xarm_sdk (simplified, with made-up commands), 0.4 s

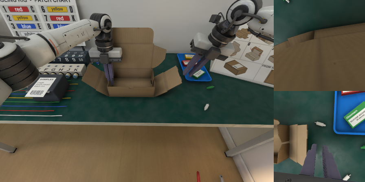R 545 -256 904, 19 19 -96, -19 -96 -22, 16. L 574 104 834, -16 1 -99, -7 -100 0, 2. Base. Head -3 49. Camera 147 -4 1244, 66 -3 -75, -5 -100 0
right.set_servo_cartesian([545.5, -255.6, 903.7, -166.9, -8.6, -13.0])
right.set_gripper_position(106)
left.set_servo_cartesian([573.7, 103.8, 834.1, 179.9, 9.4, -3.9])
left.set_gripper_position(14)
base.move(0.0, 0.0, 0.0)
head.move(-2.9, 48.6)

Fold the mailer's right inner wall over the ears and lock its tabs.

right.set_servo_cartesian([545.6, -253.6, 880.7, -166.8, -8.5, -12.9])
left.set_servo_cartesian([573.7, 104.0, 829.1, 179.9, 9.5, -3.8])
left.set_gripper_position(0)
